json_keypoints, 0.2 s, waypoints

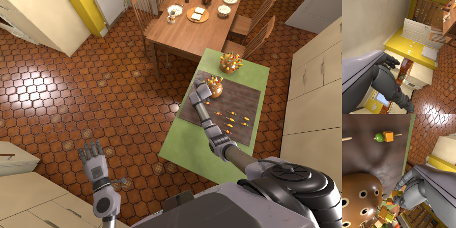R 589 -434 86, 41 -84 -37, 59 55 -59, 2, tips 14 34 124, 21 58 126, 5 45 62, -12 43 56, -28 40 51. L 331 315 261, 68 42 -61, -73 29 -62, 96, tips 15 12 123, 26 -105 124, 5 -106 125, -16 -106 122, -40 -102 103. Base. Camera 209 -18 840, 29 -11 -95, -35 -94 0
{"right": {"points": [540.2, -333.3, 130.3, 582.4, -439.6, 92.3, 595.2, -427.6, 79.3], "thumb": [13.9, 34.4, 123.7], "index": [21.4, 57.9, 125.5], "middle": [5.0, 44.7, 62.4], "ring": [-11.8, 43.4, 55.8], "little": [-27.8, 40.2, 50.6]}, "left": {"points": [249.8, 265.0, 333.3, 288.9, 331.7, 224.7, 373.6, 298.4, 296.7], "thumb": [15.0, 12.0, 123.1], "index": [25.9, -105.4, 124.4], "middle": [5.0, -106.2, 125.3], "ring": [-16.1, -106.3, 121.7], "little": [-39.7, -102.0, 103.2]}, "base": [0.0, 0.0, 0.000]}

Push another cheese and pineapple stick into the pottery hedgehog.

{"right": {"points": [538.1, -336.6, 127.9, 580.5, -442.4, 89.2, 592.3, -431.5, 77.3], "thumb": [19.4, 58.4, 114.2], "index": [19.4, 33.8, 113.5], "middle": [5.0, 44.8, 62.4], "ring": [-11.7, 43.5, 55.8], "little": [-27.3, 39.4, 51.2]}, "left": {"points": [249.5, 264.7, 333.3, 288.5, 331.4, 224.6, 373.2, 298.1, 296.6]}, "base": [0.1, 0.1, 0.000]}
